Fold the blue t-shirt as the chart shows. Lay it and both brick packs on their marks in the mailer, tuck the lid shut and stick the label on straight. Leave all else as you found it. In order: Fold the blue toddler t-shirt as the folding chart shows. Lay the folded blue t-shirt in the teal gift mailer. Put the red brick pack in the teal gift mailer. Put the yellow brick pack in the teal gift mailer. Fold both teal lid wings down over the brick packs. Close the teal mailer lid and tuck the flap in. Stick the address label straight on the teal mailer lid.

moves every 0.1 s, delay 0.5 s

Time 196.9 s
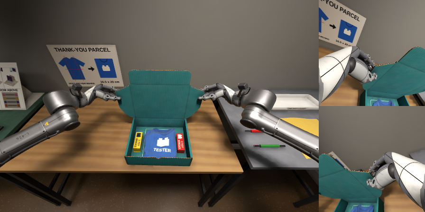C542 R549598376413547516518500598008t517539633i524563635m506564635r489564631e640589272 L451598376586547519521500402008t517460633i524436635m507436635r489435631e361592270 E500542

Rt502519492i498489495m500495497 Lt502476490i498514495m499508497r500502500
Rt501517493i498490496m500496498r500496499 Lt503471487i498516494m499509497r500502500
Rt501516494 Lt502475488i498516494r500505498
Rt501514494i499491497m500497499 Lt502478490i498515494
Rt502523489i498486494m500494498r500495498 Lt502477488i497516493m500508496
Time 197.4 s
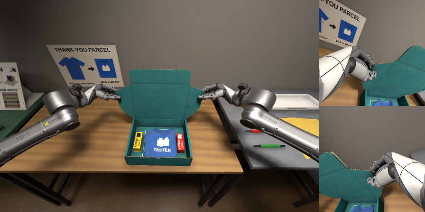C542 R549598376413547516518500598001t517543632i525560634m506562634r489562631e640589272 L451598376586547519521500402006t517459633i524437635m507437635r489437631e361592270 E500542

Rt502525488i498485493 Lt502478490i497514494m500507497r500503499
Rt502526487i498484493m499493497r500494498 Lt502475487i498516492m500508496
Rt502527487m499493497 Lt502474487i498517492m500509496
Rt502527487i497484493m499492497 Lt502473486
Rt502527487m500493497 Lt502473486
Rt502528486 Lt502473486
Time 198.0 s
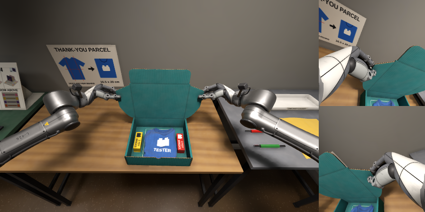C542 R549598376413547516517500598000t518545632i524558634m507560634r488560631e640589271 L451598376586547519521500402000t518454632i524440634m506439634r488441631e361592270 E500542

Rt502528486 Lt502473486i496517492
Rt502527486 Lt502473486
Rt502527486r501494497 Lt502473486
Rt502527486 Lt502474487
R500499498500501500500t502527486 Lt502474487
R500499498500503500500t502527486i496484492r500495498 L500499499500499500500t502474487
R499499498499504500500t502527486 L500500498500497500500t502474487
R499499498499505500500t502527486 L501500498499495500500t502474486
R499499498500506500500t502527486 L501500498499495500500t502474487m499509496
R499499498500507500500t502527486 L501500498500494500500t502474487
